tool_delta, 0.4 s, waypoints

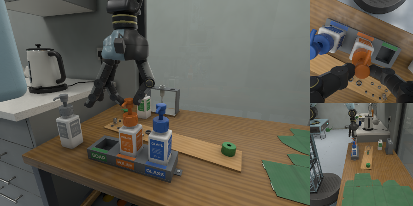R -72 126 414, 0 100 1, -100 0 2, 20, tips 0 -21 174, 30 102 174, 0 22 177, -30 95 176. Base. Camera 339, 0 32 95, 100 0 0

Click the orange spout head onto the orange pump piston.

R500500510500500500485t500537480i500506496m500444462r500500500 B500500500
